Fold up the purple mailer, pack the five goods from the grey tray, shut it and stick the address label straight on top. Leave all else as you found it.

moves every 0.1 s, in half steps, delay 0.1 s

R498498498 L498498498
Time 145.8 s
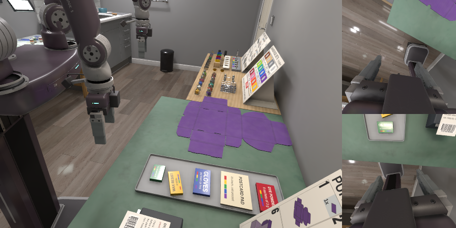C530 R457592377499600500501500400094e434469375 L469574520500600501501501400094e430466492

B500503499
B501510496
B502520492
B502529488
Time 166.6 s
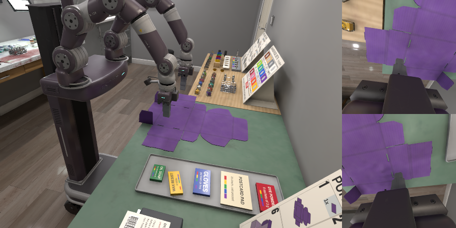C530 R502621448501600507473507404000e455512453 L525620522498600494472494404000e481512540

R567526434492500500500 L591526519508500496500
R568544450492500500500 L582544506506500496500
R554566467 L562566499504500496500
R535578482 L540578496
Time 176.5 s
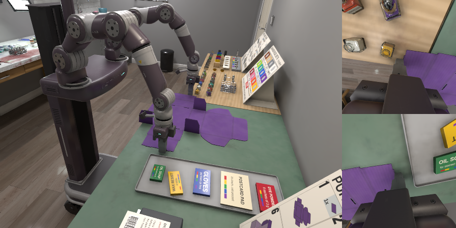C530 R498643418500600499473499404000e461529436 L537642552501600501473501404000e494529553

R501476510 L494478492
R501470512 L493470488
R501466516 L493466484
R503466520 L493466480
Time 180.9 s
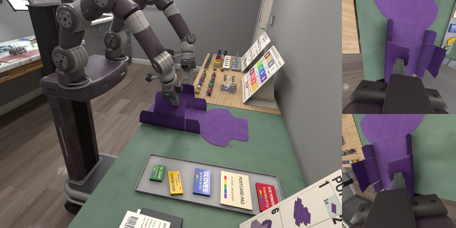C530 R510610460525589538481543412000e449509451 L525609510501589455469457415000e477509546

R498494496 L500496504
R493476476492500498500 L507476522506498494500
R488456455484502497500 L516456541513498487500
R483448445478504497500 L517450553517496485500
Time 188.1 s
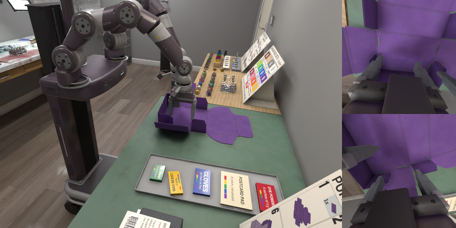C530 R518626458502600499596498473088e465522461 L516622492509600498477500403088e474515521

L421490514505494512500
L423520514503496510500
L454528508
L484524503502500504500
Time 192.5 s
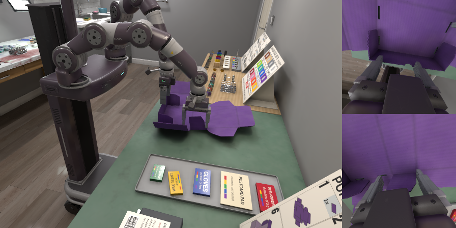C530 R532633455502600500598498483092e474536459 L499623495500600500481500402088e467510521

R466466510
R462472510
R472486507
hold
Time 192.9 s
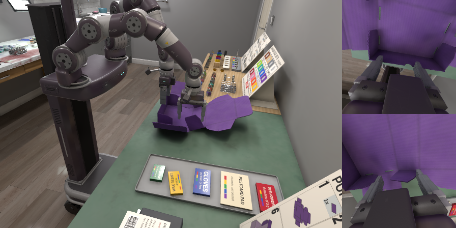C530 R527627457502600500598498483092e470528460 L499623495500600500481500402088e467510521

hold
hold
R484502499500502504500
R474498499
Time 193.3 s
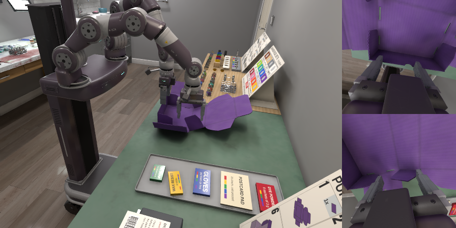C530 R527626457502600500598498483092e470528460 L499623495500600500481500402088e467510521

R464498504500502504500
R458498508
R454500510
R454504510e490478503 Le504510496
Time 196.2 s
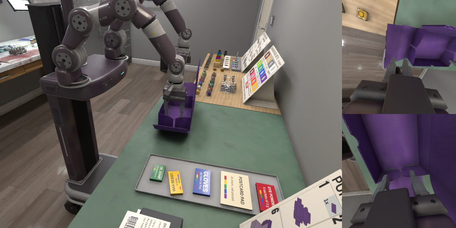C530 R509625460500600501598500481058e461517461 L520609536495597478482477404020e474505552

L535538566490500501500
L520566535494500500500
L504582506
L498556496
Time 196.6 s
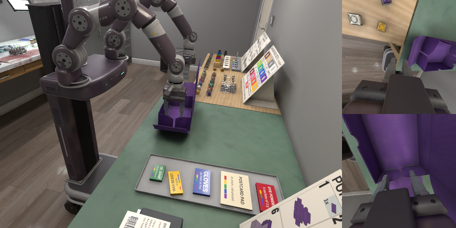C530 R509625460500600500598500481057e461517461 L527617549494595470483469406020e483514562

hold
hold
hold
R500506500500500500500 L493498476496500500500
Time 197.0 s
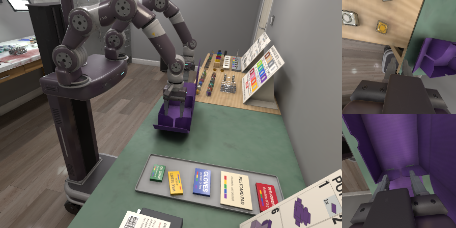C530 R509625460500600500598500481057e461517461 L527625549494595470483469406020e486518562

L488494455492500500500
L488486459488500503500
R498508498 L492478468484500503515
L494478460
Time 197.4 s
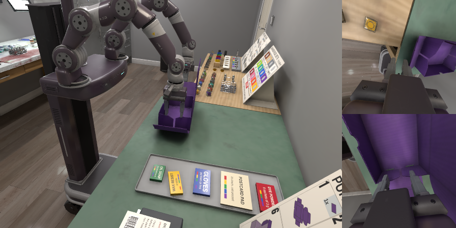C530 R509625460500600500598500481057e461517461 L525623542493593465483464408020e485517560

L489484448496500500533
L487486441
L487492439500500502521
L489492442502500500500
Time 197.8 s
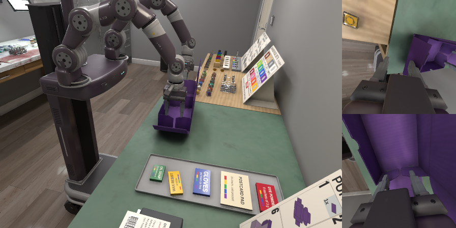C530 R509625460500600500598500481057e461517461 L523619532493592460483460410055e483514555

L489498442506500498513
L487508443510500497500
L487514445514500497500
L487520451518502497500
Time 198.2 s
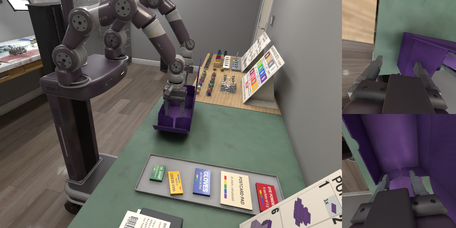C530 R509625460500600500598500481057e461517461 L521619519494593465484464408088e481513547

L490522456520502497497
L490520460518500497500
L492518462514500497471
L495518476516500497500
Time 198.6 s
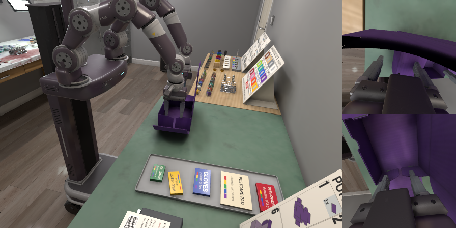C530 R509625460500600500598500481057e461517461 L519624509496598478483478404084e480514537

L498518492520500497494
L498520502520502497500
L498522504516502497495
L498522506512500497500
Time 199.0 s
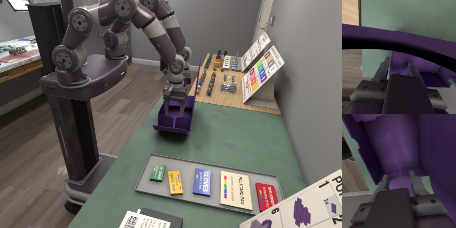C530 R509625460500600500598500481057e461517461 L519628506498600492482491402050e481517530

L498522508510500497494
L501520510
L501520510506500500492
L501520512
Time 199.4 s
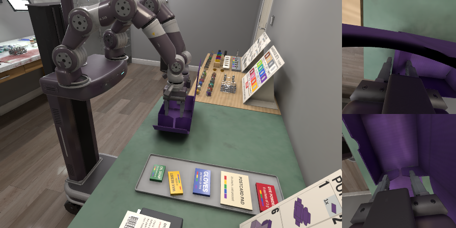C530 R509625460500600500598500481057e461517461 L519633508500600498482498402040e482520528

L501516512502500498491
L503510512500500494500
L505512516499500488490
L509512516499500474490
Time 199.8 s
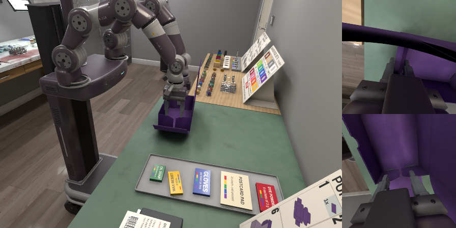C530 R509625459501600500598500481057e461517461 L520635509502600499482499402027e483521528

L513514513498498462490
L510516507498498460500
L506518504498500468490
L506520504499500472500
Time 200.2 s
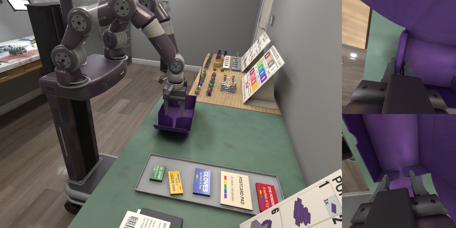C530 R509625459500600500598500481057e461517461 L522635510528596493482498402023e474521531

Re504504500 L508522504501498472494e418570532
L508524506501498476493
L506526506
L504526506504498498504
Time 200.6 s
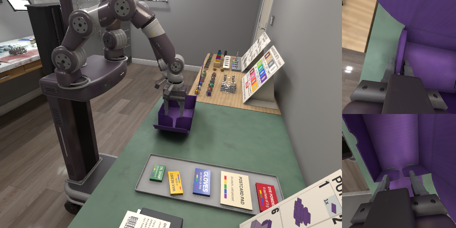C530 R509625460500600500598500481056e462517461 L523636510546588489481498402023e460530537

L502530506e506522494
L502530506e508520494
Le506518496
hold
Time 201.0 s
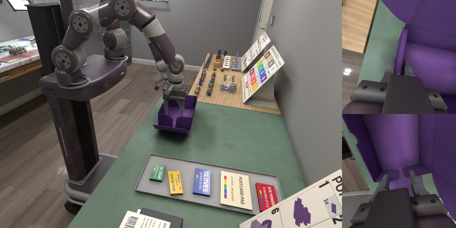C530 R509625459500600500598500481057e462517461 L523637510546588490482498402024e461531536

hold
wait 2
L500510504
L500500504
L500498502
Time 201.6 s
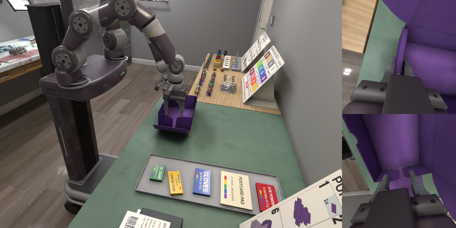C530 R509625459500600500598500481057e462517461 L523637510546588490482498402024e461531536

hold
L500500500504500498504
hold
hold
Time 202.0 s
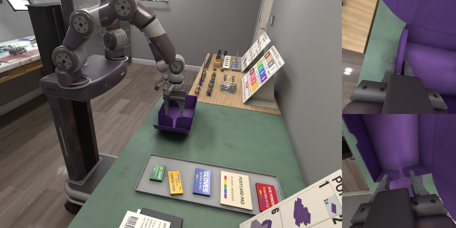C530 R509625459500600500598500481056e461517461 L523637510546588490482499402022e460531536

L500500500504500500490
hold
L500502500504498500490
R498510500 L498500500504498500491
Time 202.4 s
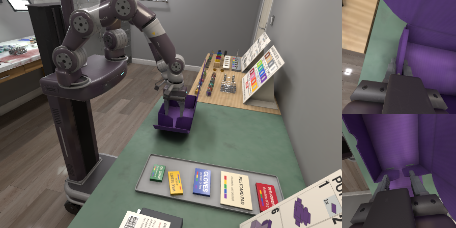C530 R509625460500600500598500481056e461517461 L523637510546588490482499402019e460531536

L498500498504500500491
L498502498502500500492
L500502498502500500491
hold
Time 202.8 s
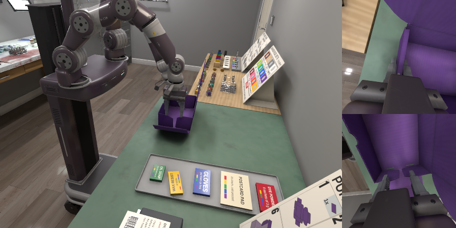C530 R509625460500600500598500481056e461516461 L523637510546588491482499402017e460531536

hold
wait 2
L500498496502500500514
hold
L500498498502500500491
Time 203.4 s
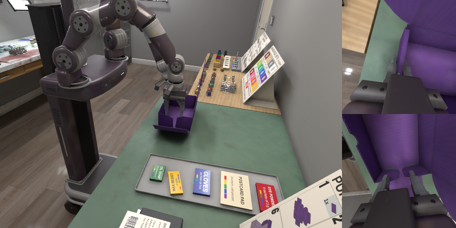C530 R509625460500600500598500481056e461516461 L523637510546588491482499402028e460531536

L500500500502500500500
hold
hold
L500498500502500500490
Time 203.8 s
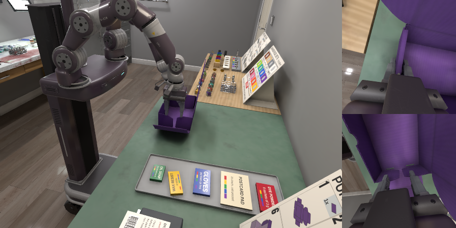C530 R509625460500600500598500481056e461516461 L523637510546588491482500402021e460531536

L500498500502500500490
L500502500502500500491
L500500498502500500491
L498500498502500500492
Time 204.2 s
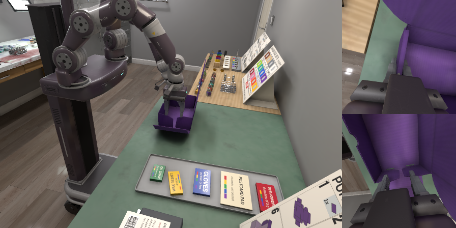C530 R509625460500600500598500481057e461516461 L523637510546588491482499402017e460531536

hold
hold
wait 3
L500498498502500500515
hold
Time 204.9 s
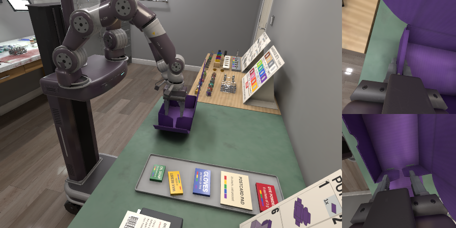C530 R509625460500600500598500481057e461516461 L523637510546588491482499402016e460531536

L500498498
L500498500502500500487
hold
hold
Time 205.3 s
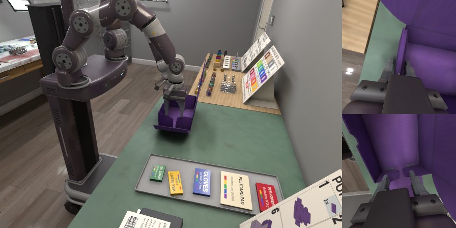C530 R509625460500600500598500481057e461516461 L523636510546588492482500402030e461530536

hold
L498500500500500500490
L498500500500500500490
L498500498500500500492
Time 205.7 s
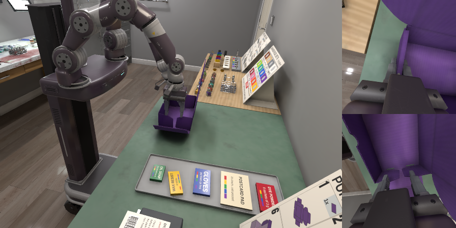C530 R509625460500600500598500481057e461516461 L523636510546588491482500402016e461530536

L498498498502500500492
L498498498502500500492
hold
hold
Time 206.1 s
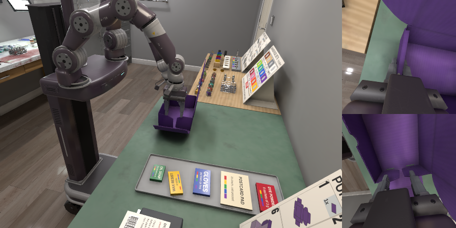C530 R509625460500600500598500481057e461516461 L523636510546588491482500402015e461530536

hold
L500500502
L500500504
L500498504
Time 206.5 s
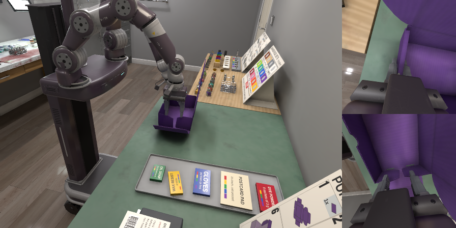C530 R509625460500600500598500481057e461516461 L523636510546588491482500402014e461530536

hold
hold
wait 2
L500504502498500500506
L498510500
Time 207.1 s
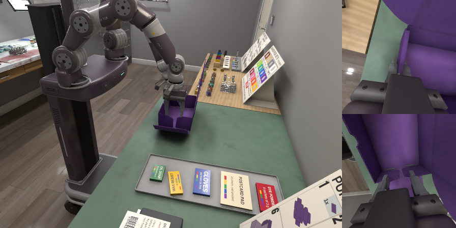C530 R509625460500600500598500481057e461516461 L523636511546588492482501402013e461530536

L498512500
L498516500
L498520500500500500506
L498520502e504516496
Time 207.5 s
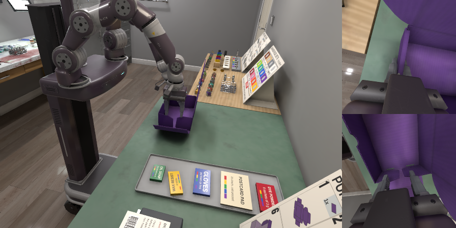C530 R509625460500600500598500481057e462517461 L524637511546588491482500402014e461531536

L498518502e506512496
hold
hold
R506510502 L502516498500500500514
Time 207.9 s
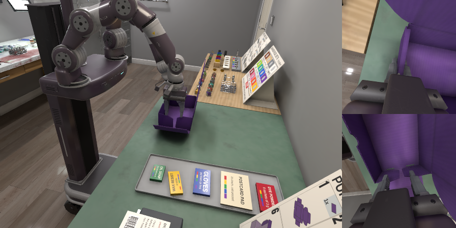C530 R509625460500600500598500481056e462516461 L523638511546588491482500402014e462531536

R512510505 L504516496500500500507
R512508505 L506512496
R510504503
R508478502 L508506498
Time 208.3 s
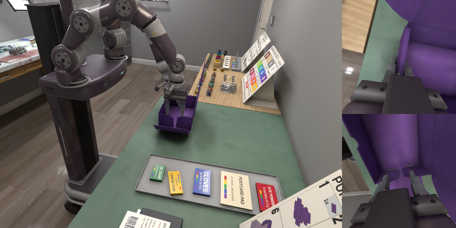C530 R510625460500600500598500481056e463517462 L523639510545589491482500402021e463531535

R504450498502506502464 L506500498502500496479
R495438486506528504500 L504500500
R491444472510548505500
R486466453510554507500
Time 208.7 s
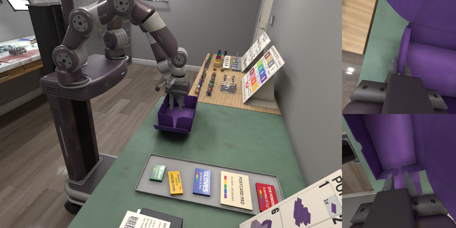C530 R511616459499600502596501472020e459512461 L524638510545589492481500402013e463531535

R485486441510556507500
R485496435510556507500
R485498435510556507500
R485498435510556507500
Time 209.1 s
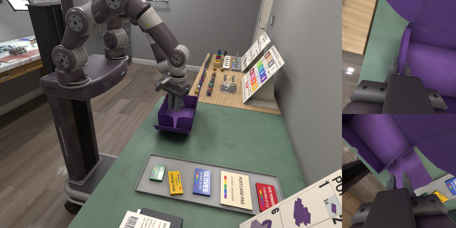C530 R508611447497599511575510435020e457511452 L524638510545589492481500402013e463531535

R485500435510554507500
R485500437510554507500
R487500437510556507500
R485504437510556507500
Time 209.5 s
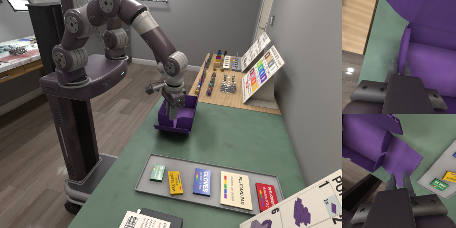C530 R505611433498598521541520411020e456513441 L524638510545589492481500402013e463531535

R487512441508554508500
R492532458508554508500
R497552478508552506500
R498564496506534504500
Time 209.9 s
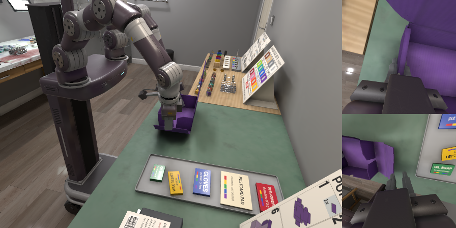C530 R503615420503596529498529404020e455517432 L524638510545589492481500402013e463531535

R500562506502514500500
R500538508
hold
hold
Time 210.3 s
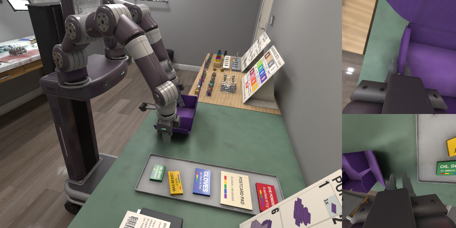C530 R503627420506595531482532407020e458524428 L524638510545589492481500402013e463531535

hold
hold
hold
R505494524504500500500
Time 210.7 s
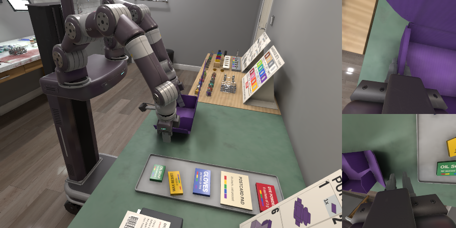C530 R503627420506595531483531407020e457524429 L524638510545589492481500402013e463531535

R512490543508500500500
R510484542512500497500
R506476532516500497515
R506478540
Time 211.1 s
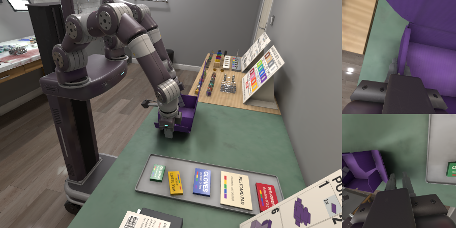C530 R505625427507593536483537409020e458523431 L524638510545589492481500402013e463531535

R509484554504500498520
R511486562
R511490562500500500520
R511492558496500500500
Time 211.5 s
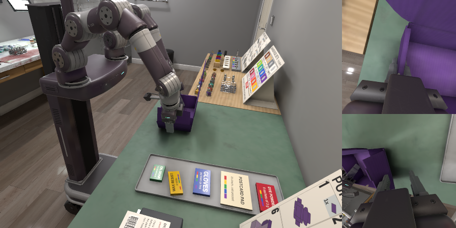C530 R507621437508591540483541410055e458520436 L524638510545589492482501402013e463531535

R509498556492500500513
R511504558490500503500
R511512558488500503500
R509520550484500503503
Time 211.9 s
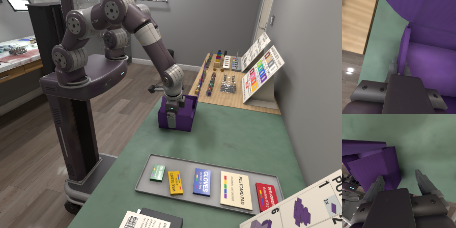C530 R509621449507593535482536408087e460517444 L524638510545589492482500402013e463531535

R506522544482500503497
R506520542482500503500
R506518538484500503471
R503518524482500503500
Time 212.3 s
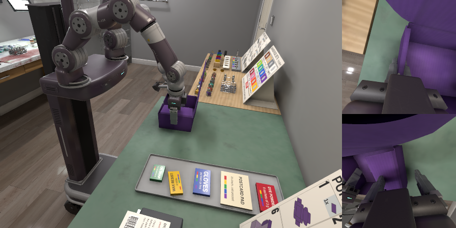C530 R511626460504598521482521404069e463518456 L524638510545589492482500402013e463531535

R500516508480500503494
R500518500482500503500
R498522496486500503495
R498522494488500503500
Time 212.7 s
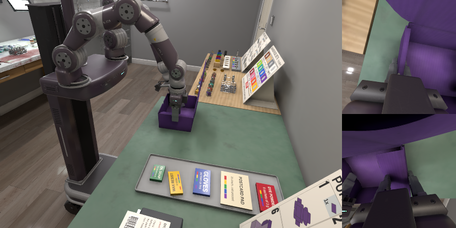C530 R512630462502600509481509402050e465520460 L524638510545589492482500402013e463531535

R498524496490500503490
R498524492494500500494
R496526494496500500490
R496522492498500500492
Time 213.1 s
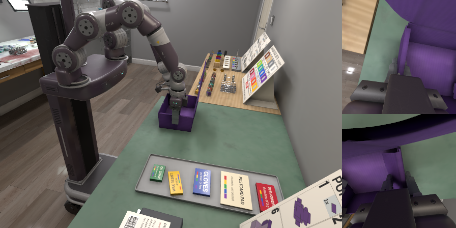C530 R512634461501600502481502402040e467523461 L524638510545589492482501402013e463531535

R495516490498500500489
R497514488498500494500
R501506488497500486488
R505508488492500470500
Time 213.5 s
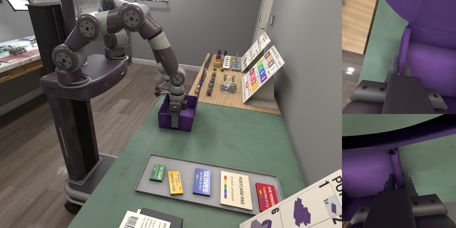C530 R511637459502600500482500402026e468524461 L524638510545589492482500402013e463531535

R511510487488502457500
R510510491490502458500
R506508498494500470500
R506506498495498476500
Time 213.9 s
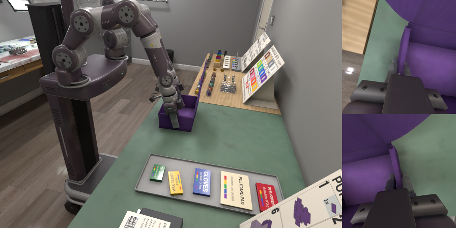C530 R513638457528596495481501402021e463522461 L524638510545589492482500402013e463531535

R506504498493500476500
R504504498493502478500
R502508498e456538504
R500512498498500496500e490518501
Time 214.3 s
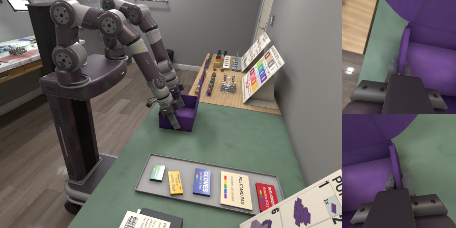C530 R514639457545589492482501402020e446533463 L524638510545589492482500402013e463531535

R498516498
R498518498500500500497
hold
hold
